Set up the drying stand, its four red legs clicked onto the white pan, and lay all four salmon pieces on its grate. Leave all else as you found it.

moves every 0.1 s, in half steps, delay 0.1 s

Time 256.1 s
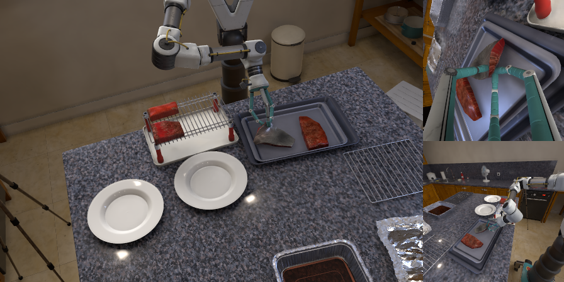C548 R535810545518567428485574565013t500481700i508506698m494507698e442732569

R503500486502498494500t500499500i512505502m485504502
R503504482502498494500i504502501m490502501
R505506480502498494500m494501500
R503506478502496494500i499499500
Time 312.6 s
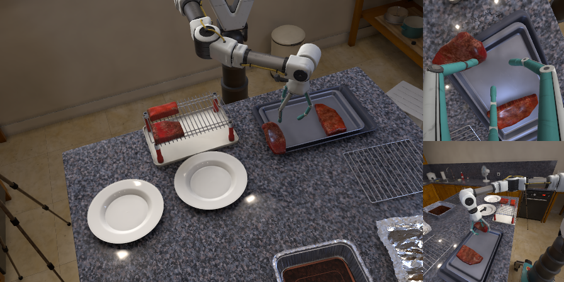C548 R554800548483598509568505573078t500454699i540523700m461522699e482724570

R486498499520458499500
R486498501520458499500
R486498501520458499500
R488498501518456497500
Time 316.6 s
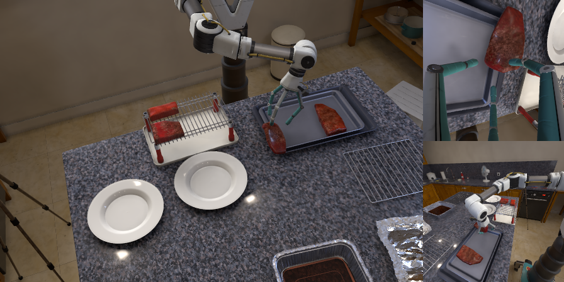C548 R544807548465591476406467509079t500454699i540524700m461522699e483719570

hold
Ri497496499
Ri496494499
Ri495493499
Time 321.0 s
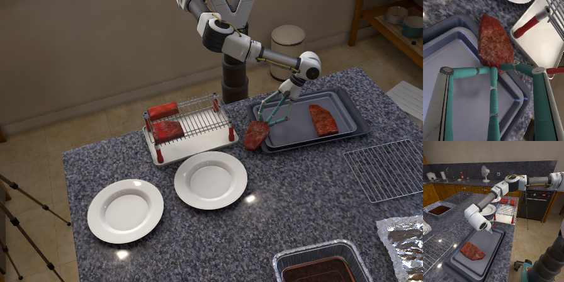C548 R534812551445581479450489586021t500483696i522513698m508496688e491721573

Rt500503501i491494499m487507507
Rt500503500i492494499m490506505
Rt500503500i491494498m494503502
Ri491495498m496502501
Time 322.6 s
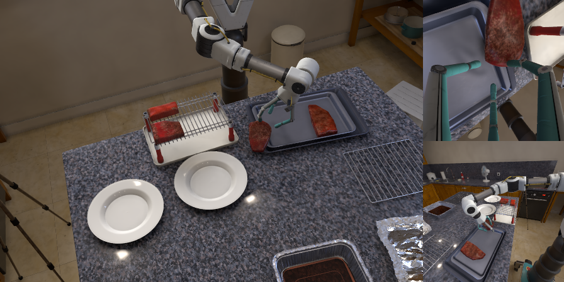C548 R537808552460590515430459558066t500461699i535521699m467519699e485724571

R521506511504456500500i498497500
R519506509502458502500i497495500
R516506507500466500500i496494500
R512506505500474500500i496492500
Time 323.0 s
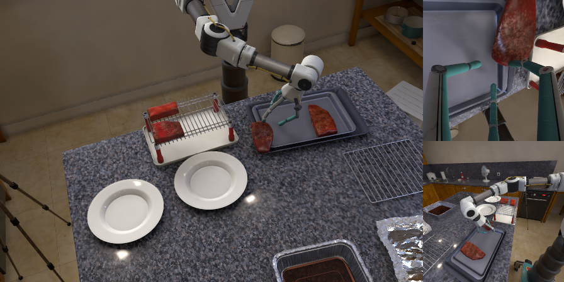C548 R540809553457590509417456536066t500462699i536524700m467519699e489723573

Ri496491500
hold
R502502502500498498500i497490499
hold
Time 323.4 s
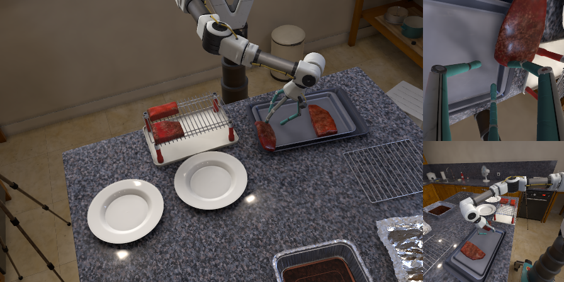C548 R542809553455589504414456526064t500462699i533523700m467519699e491723573

Ri498490499
Ri499492500
R500504502i500493501
hold
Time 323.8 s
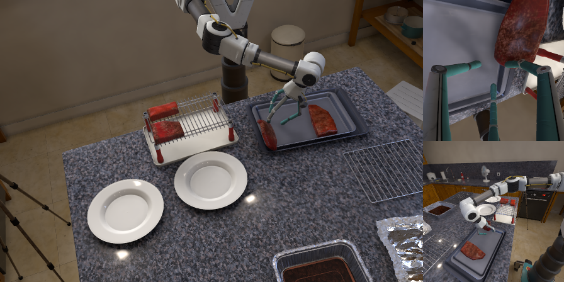C548 R542809553456590503414456526061t500462699i531517698m467519699e490722573

Ri502498501
Ri503500501
Ri504501501
R498502500t500499500i505502501m499500500
R500510496502502492500i505503501
R501520490503502486500i505503501
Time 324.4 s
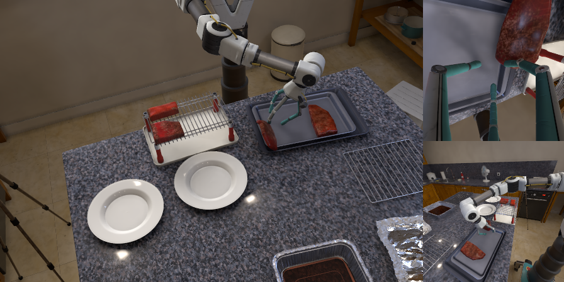C548 R542810553457590503413457525062t500461699i532516699m467519699e490723573

R501526488509504481500i505503501
R499532490513504485500t500499500i506502501m499501500
R498532492513506489500i507500502
R496532496512504491500t500497500i511499502m497502500
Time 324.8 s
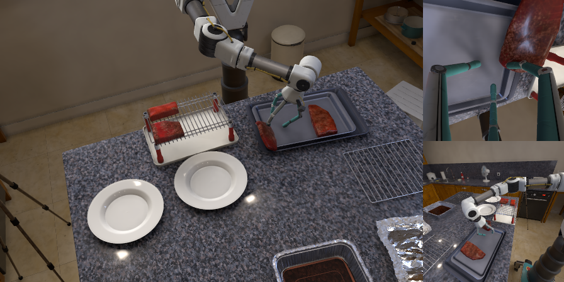C548 R544813552465593509410463525064t500462699i530524698m466520699e487725572

R492532500506504494500t500493501i515498503m496502500
R486532503502502494500i515495503m498501500
R484530505500502494500t500485502i520497503m495503500
R480530505500500492500t500487502i517494503m499501500
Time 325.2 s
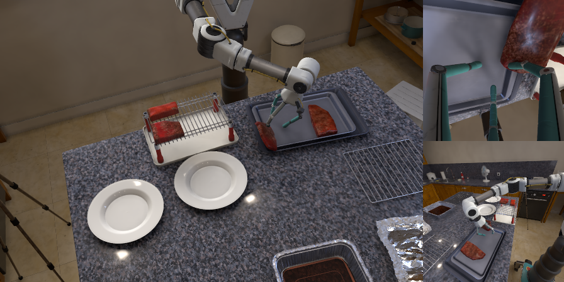C548 R544813552467594510410466526067t500463698i532525698m463521699e485726572

R478530505502500492500t500480502i523498503m495503500
R478530505504500492500t500484502i519496504m500500501
R478532503505502490500t500479501i525501503m496503500
R478534503505502490500t500484501i522501504m501500500
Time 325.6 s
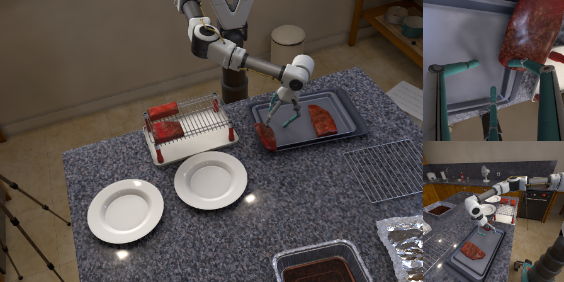C548 R542813553472596507408471527076t500455699i537520698m459524700e478725570

R478534503t500479501i528506503m495503500
R480534501506502494500t500474500i533511502m492504500
Rt500475499i535514502
R484538497t500478499i533515501
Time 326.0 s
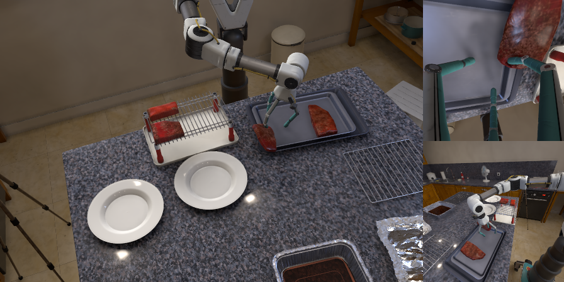C548 R541812553476597506407475527097t500441700i545520698m452528700e473725569

Ri529515501
Rt500487499
Rt500489499i516503500
Rt500490499i514500500
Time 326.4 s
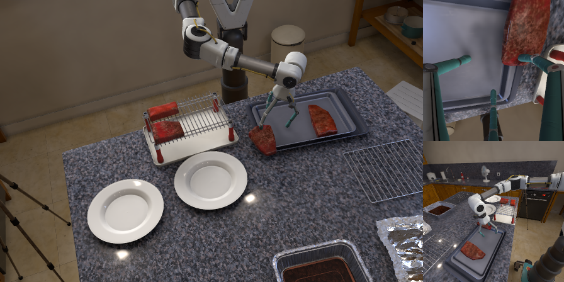C548 R540812554476597505407476527112t500437699i559535699m451528700e473724569

Rt500491500i511498501
Rt500492500i509496501
Rt500493500i507495502
Rt500494501i506493502
Rt500495501i504492503
Rt500496501i503491503
Rt500496501i502490503
Rt500497501i501489503
Rt500498501i500488503
Rt500499501i499487502
Rt500500501i499487502
Rt500501501i498486502
Rt500502501i498486503
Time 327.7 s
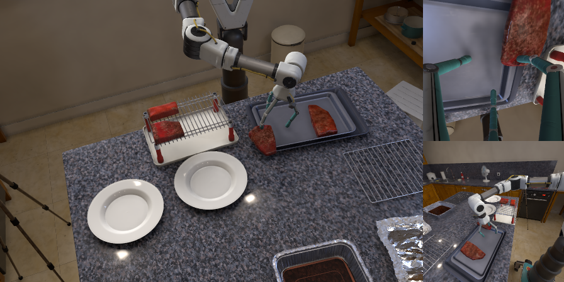C548 R540812553477597505407476527107t500439700i553532699m451528700e472725568

Ri498485503
R490534497t500503501i498485503
R492526498506502506500t500503500i498485502
R494516500502500508500t500504500i498485502
R496506504500500508500t500504500i499485502
R501498510498498504500
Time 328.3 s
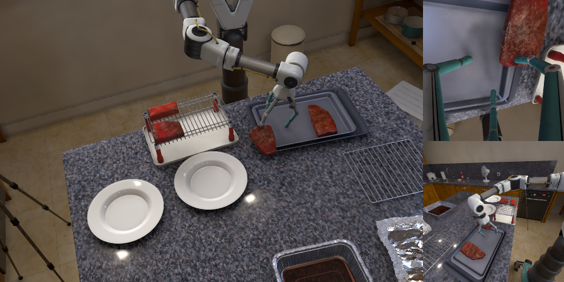C548 R540812553474596504407474527102t500441700i550529699m451528700e474724569

R503490516494496496500
R503488522491492486500t500499500i501490501
R502490530491490474500i501492501
R502494534492488466500i501496500
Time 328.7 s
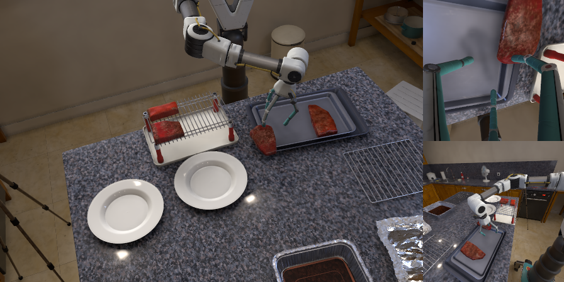C548 R540810555475597497406476526099t500443700i550522701m451528700e470721568

R502498538492486462500i499498500
R502500538492486460500i497500500
R502502538492488462500i495501500
R502500534492490468500i496503499
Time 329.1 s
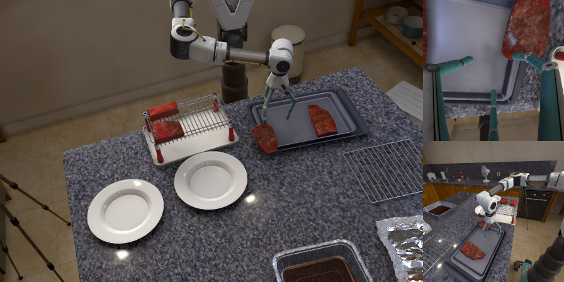C548 R542809559494599491402496519101t500442700i552521701m451528700e459721567

R501498526495492476500i499506499
R503498518497494484500i501506499
R503500510
R502500506500500496500
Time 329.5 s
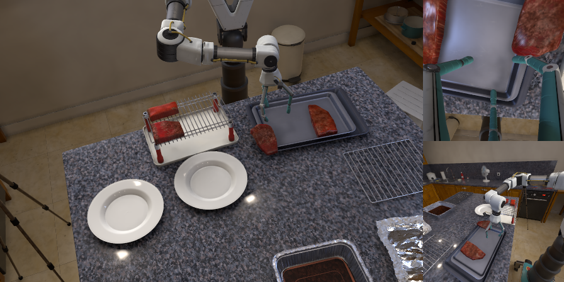C548 R543810564510599487402512514100t500442700i549527700m451528699e448723567

hold
hold
hold
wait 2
R498508500502498496500
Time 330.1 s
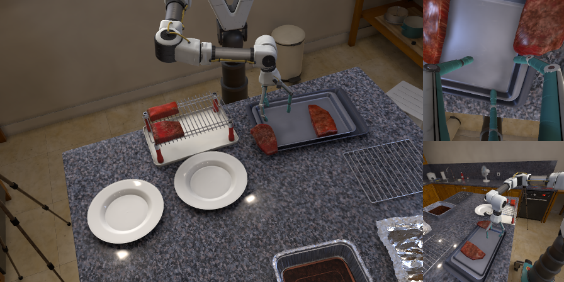C548 R543810564512598487402514514101t500442700i550528700m451528699e447723568

R496516498506496492500
R492524498505494488500
R492524500505494486500
R494520502501494488500
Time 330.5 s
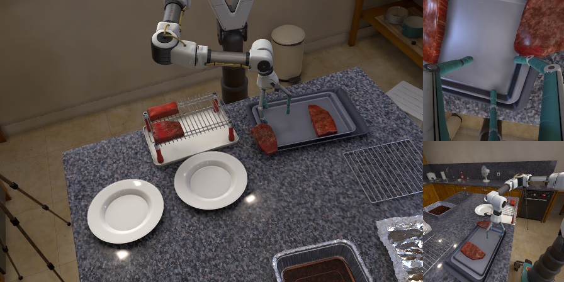C548 R542813564518598490402519512101t500442700i550528700m451528700e443726568

R496516504499494490500t500497500i503502500m497502500
R500516502498494494500t500496500m495504501
R504516500t500498500i502501500m495505501
R506516498496496500500t500496500i504502500m491509502
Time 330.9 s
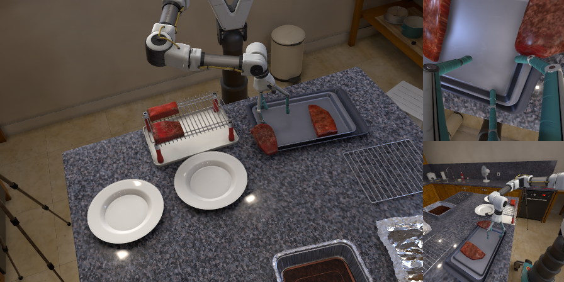C548 R542814564523597492403524508104t500439700i552530700m451526698e438728570

R508516496496496502500t500499500i502501500
R508516496496496502500t500494500i505503500m487512502
R508516496496496502500t500499500i502501500m489511502
R508516494t500494500i508503500m483514501
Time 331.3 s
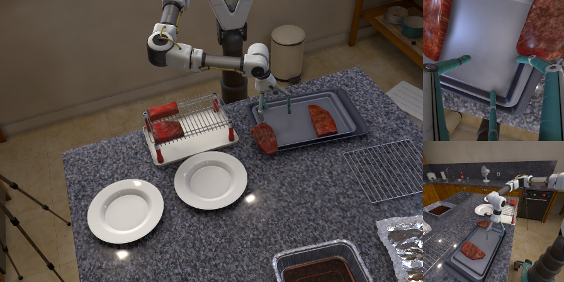C548 R543814564522597493403523506111t500435700i553533700m448528699e440729569

R508516494496498502500i509502499m482514500
R506516496494498500500i511501500m483514500
Ri512500499m485512499
R500518500i513499499m486511499
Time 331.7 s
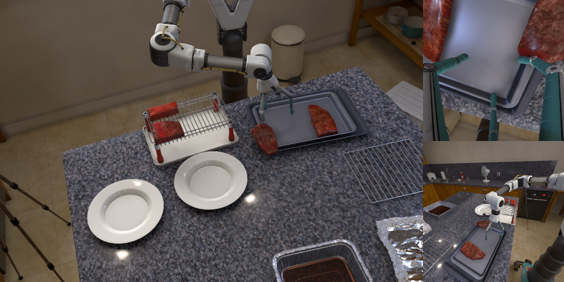C548 R544813563521598495402521506123t500431700i555537700m441534700e442728569

Ri513498499
Ri514498499
Rt500497499i517499498m484512498
R500518500494498496500t500497500i518500498m483513498
R502518498494496496500t500497500i519500497m482513498
R502518498t500496500i521501497m479514497
R504518498492496498500t500498500
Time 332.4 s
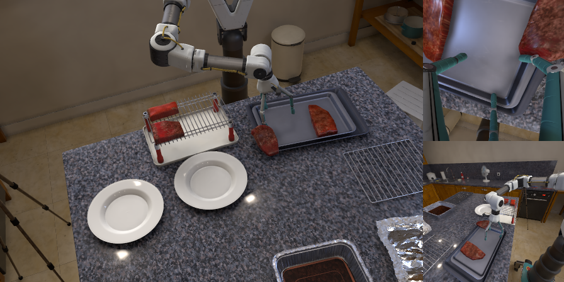C548 R544813562521598495402521505129t500427700i559537700m440536700e442729569

R504518498492496500500t500495500i524502497m476516496
R504518496494496500500t500498500i522501496m477515496
R504518496494496500500t500495500i526503495m473516494
R504518498t500497500
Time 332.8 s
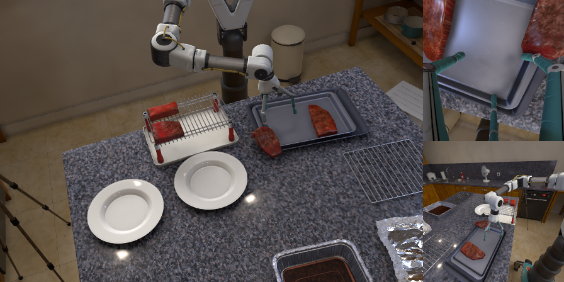C548 R545813562520598496402520504138t500423700i564539700m436538701e443729569

R504518500492496500500t500494500i529505494m472516492
R504518500492496500500i527505494
Rt500497500m473515492
Rm473514492
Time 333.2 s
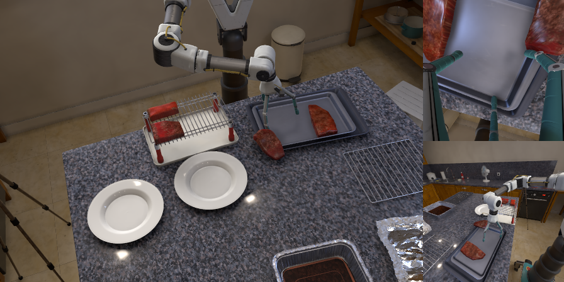C548 R546813561519598497402519503152t500417700i574541700m432542700e445729568

Ri519504494m472513491
hold
Ri518504494m472513491
R496514504i517504494m471513490
R496496506i516503494
R496476508t500503500i508502497m485505496
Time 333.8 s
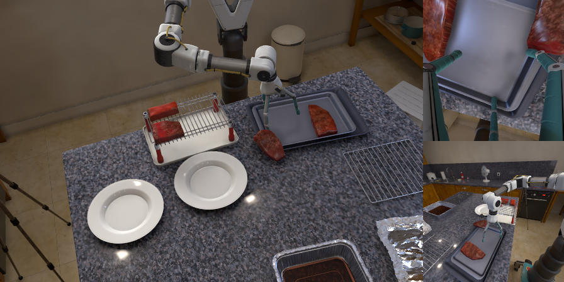C548 R546813561519598497402519503154t500416700i575542700m430542700e445728568

R496454508t500508500i496499499m500498498
R494440502492498498500t500512500i490495500m507494499
R487442475490500501500t500511500i488495501m511493501
R477452441486500503500t500505500i488495501
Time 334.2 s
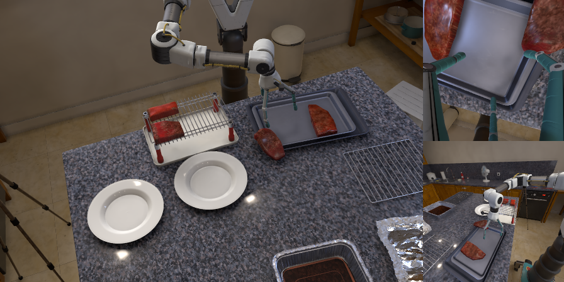C548 R545806561520598494402520501140t500427700i568539699m432539699e443725568

R465458414482502505500t500503500i495498500m505497500
R456460402480502505500i497498500m504498500
R457464404480502505500t500501500i501500500m500501500
R461468412482502505500t500505500i493496500m505497500
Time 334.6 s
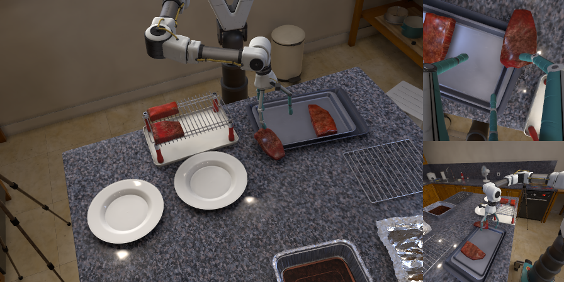C548 R538799545517597484402517500126t500431700i561535700m439535700e439719568

R470476432486500505500t500501500i499499500m502499500
R479482451490500503500t500504500i495497500m507496500
R490488472t500497500i503502500m499501500
hold
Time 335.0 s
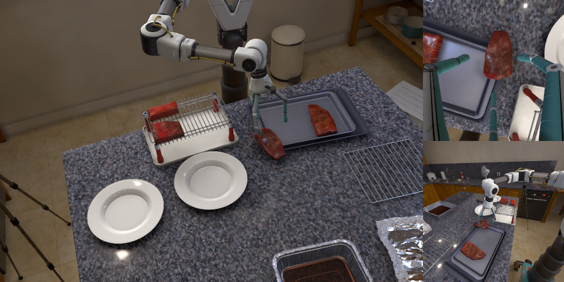C548 R532795532515596476401515500118t500434700i557533700m444533700e436716569

hold
hold
hold
hold
R505502510498510506500t500502500i498499500m502498500
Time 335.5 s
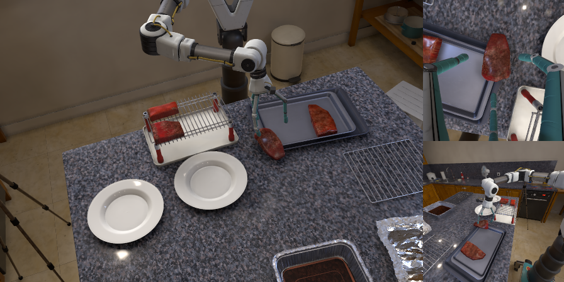C548 R533795532515596476401515499124t500431700i560535700m441534700e436716569

R509506520497522514500t500508500i493496500m507496500
R516510529497530520500t500512500i490494500m510494500
R520512533497536522500t500512500i490494500m510494500
R520512533497538524500t500512500i490494500m510494500
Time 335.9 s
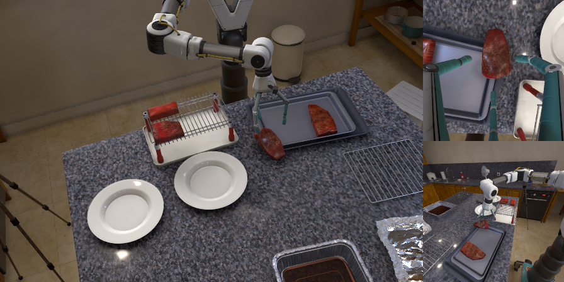C548 R533796535504596473401508512105t500441700i552530700m449530700e442714568

R518512531497540524500t500512500i490494500m510494500
R518514533497540524500t500512500i490494500m510494500
R520514533497538524500t500512500i490494500m510494500
R518516533497538526500t500512500i490494500m510494500
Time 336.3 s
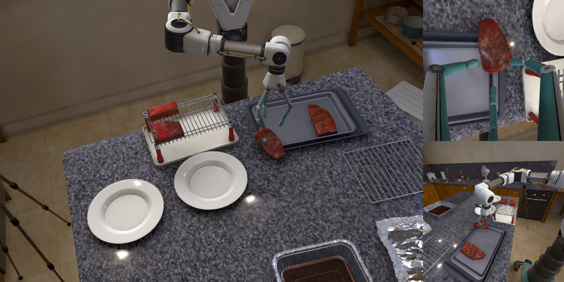C548 R535799540481595474408492538072t500458700i538522700m463521700e462713567

R518514531497538526500t500504499i495497499m505497499
R518514531497538524500t500517496i478487495m522488495
R518514529495538524500t500502500i497498500m503499500
R515516525497534520500t500511499i487493498m512493498
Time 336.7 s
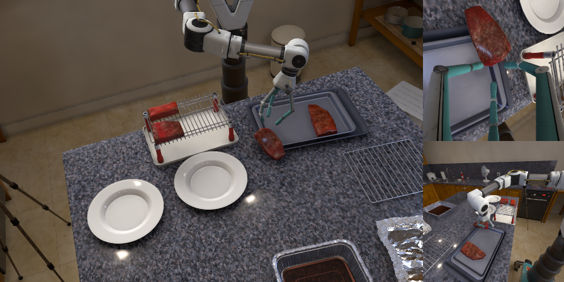C548 R537802546462590480421480559037t500473697i521512697m480512697e478716569

R513518523497528516500t500493502i508505502m491505502
R509526516499520512500
R507532510498514508500
R502536506m497501501
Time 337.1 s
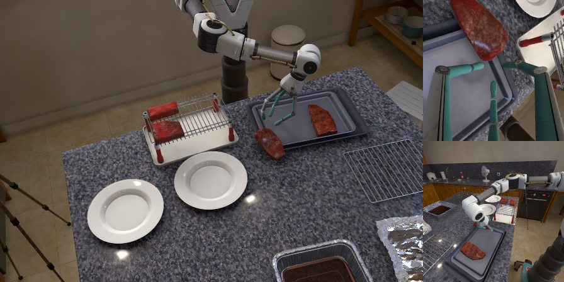C548 R538805549452586485432475569051t500467699i527516699m472516699e486719571

R502534504
R502522504500502500500
R502510504
hold
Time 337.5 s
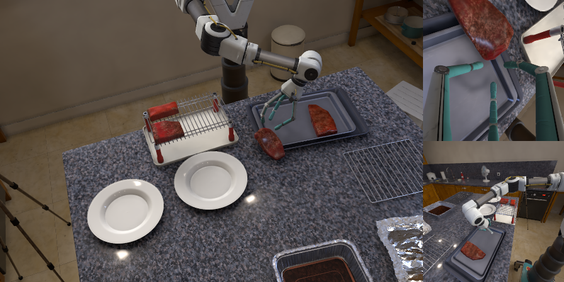C548 R538810549451586486434474571054t500467699i529517699m470517699e489723572

hold
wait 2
R500510502496502500500
R500520502494504498500t500498500i502501500m499501500
R498526504492506496500
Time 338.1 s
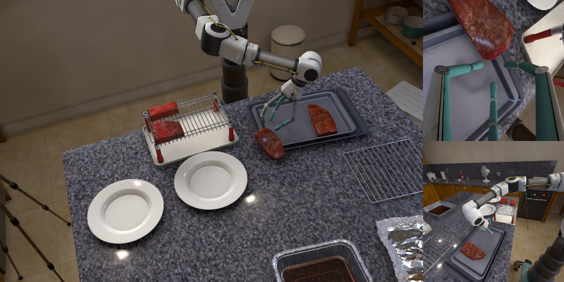C548 R538812549451586485435475572054t500466699i529517699m470517699e489724573

R498524502488510497500t500498500m498501500
R496520504484514497500m498501500
R494522504482520499500t500497500i502501500m494501501
R490522503486526503500m491500502
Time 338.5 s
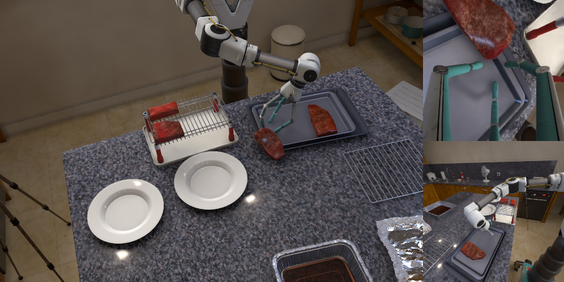C548 R538814550452586482439482577054t500465699i530518699m476519697e489725573

R488522499490530505500t500496501m487500503
R486520497496532504500t500496501m484500504
R484518495498532502500t500494502i502501501m480501505
R484518495498532500500t500494502m477502506
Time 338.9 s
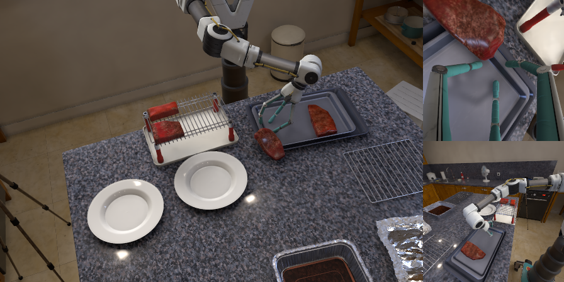C548 R537815550448584488456486589054t500464699i532519699m479519696e490727574

R482518497496530500500t500493502m474502506
R482516499492526498500t500492501i502501499m470503505
R482516501488520499500t500494501i501500500m468503505
R482514501484518499500t500493501i502501500m463505505
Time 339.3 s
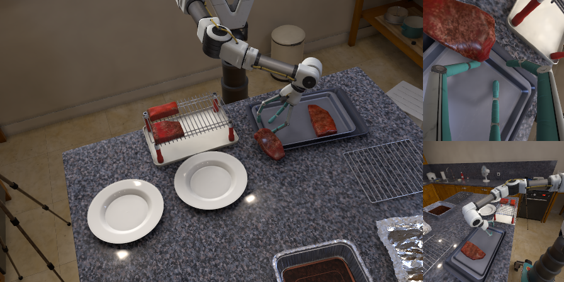C548 R535814550448585493470489595060t500458700i535520699m479519696e489728573

R482512503482518501500t500496500m460505505
R482512501482518501500t500494500i503502500m455507504
R480512501482516499500t500496500i501501500m454507504
R480512499484516499500t500493500i504502500m450510502
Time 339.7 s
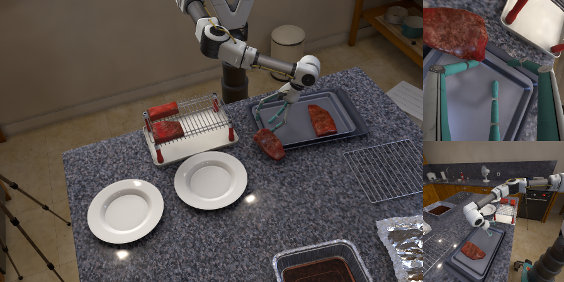C548 R535814551448585490477497597064t500455700i537521700m477517697e488727573

R480512497488516499500i503502500m448511501
R482514495m447512500
Rm447512499
R486520493496506502500m447513498
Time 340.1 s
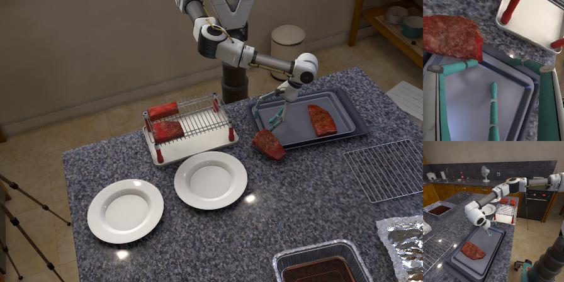C548 R534813552450586489482502598072t500453699i540523700m470517697e485726572

Rm448513498
Rt500496500m448514498
hold
R486522495m449514499
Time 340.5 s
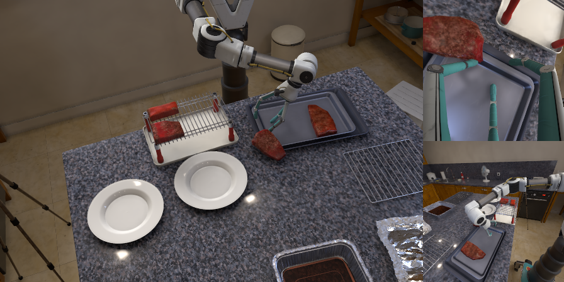C548 R534813551450586489482503598074t500454699i540523700m466518696e485726571

hold
R484524497496510506500m450515499e510504503
R482524497494514506500e514502503
R480526497494518506500t500496501e510502503
R478526495496520502500m451516499e502504500
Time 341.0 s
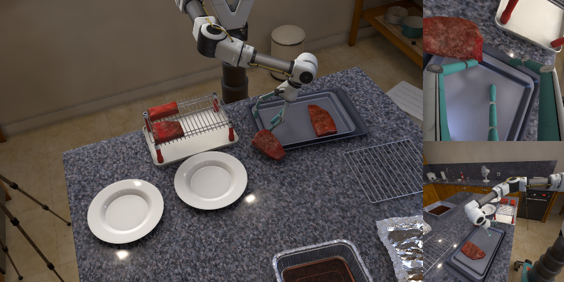C548 R534812552450586490485503599074t500453699i540523700m466517696e485725571

R476526495500520500500t500495501i501501500m451517499
R474526495500522500500t500496501m452517499
R472528496500522500500t500494501i502501500m451518498
R470528496500522500500t500495501i501500500m454517499
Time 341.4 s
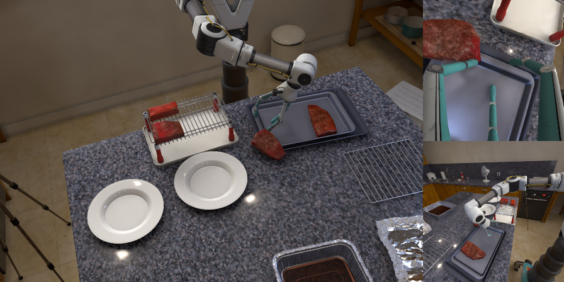C548 R534812552452587494493503600076t500454699i540523700m464518696e484723571

R470530496502522500500t500492501i502501500m454517499
R468530498502520500500
R468530496500518502500m458516499
R470532496t500493501m460515500
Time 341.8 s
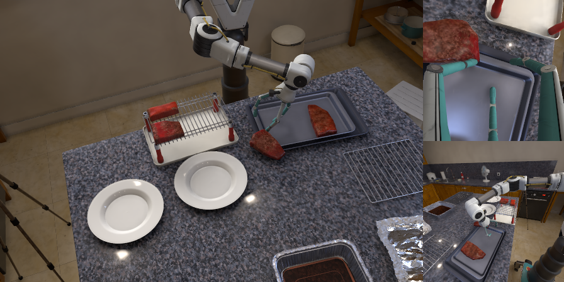C548 R533812552456590500502501600083t500452699i542524700m458522696e479724570

Rm463514500
Rt500492501m465513501
Rm466513501
Rt500491501m467512502
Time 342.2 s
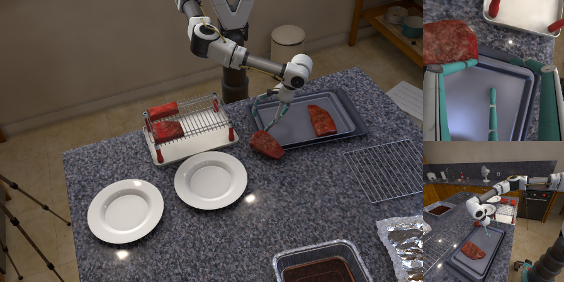C548 R533812552458591500504502600084t500452699i542524700m457523696e478724569

Rm469512502
Rm470511503
Rm471511503
Rm472511503
Rm473511503
Rm474511503
Rt500491500
R472534496t500490500i501501500
R470536496499508510500t500490500m474511503
R468538498496510508500t500489500i502501500m474512503
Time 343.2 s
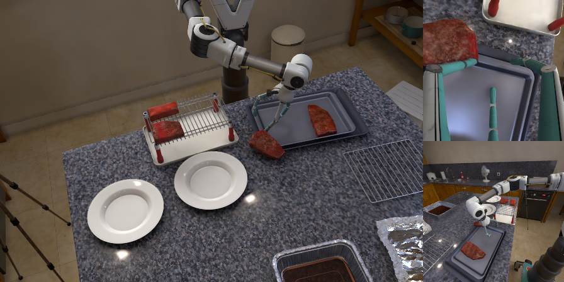C548 R533812552458591501505501600085t500450699i543525700m458522697e478724569

R466540498496512506500t500488500i502501500
R464542496496514506500m474513503
R462544494498516508500t500487501i503501500m472514503
R462544494502514508500i502501500
